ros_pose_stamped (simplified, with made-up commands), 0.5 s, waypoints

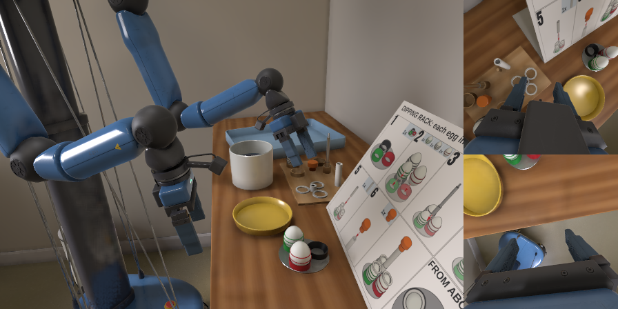R 533 -13 97, 13 14 -98, 69 -73 -1, 94. L 569 354 125, 50 -4 -86, -10 -99 -2, 56. Base. Camera 934 -320 463, -63 67 -39, 75 66 -7
right_pose: {position: {x: 0.5333, y: -0.0129, z: 0.0967}, orientation: {x: -0.925, y: -0.368, z: -0.088, w: 0.041}}
right_gripper: {position: 0.0940}
left_pose: {position: {x: 0.5693, y: 0.3544, z: 0.1252}, orientation: {x: 0.964, y: -0.053, z: 0.262, w: 0.005}}
left_gripper: {position: 0.0562}
base: {forward: 0.0000, left: 0.0000, turn_left: 0.000}

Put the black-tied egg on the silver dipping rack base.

right_pose: {position: {x: 0.5333, y: -0.0131, z: 0.0967}, orientation: {x: -0.925, y: -0.368, z: -0.088, w: 0.041}}
left_pose: {position: {x: 0.4497, y: 0.5053, z: 0.0916}, orientation: {x: 0.965, y: 0.039, z: 0.258, w: -0.011}}
base: {forward: 0.0001, left: 0.0000, turn_left: 0.000}
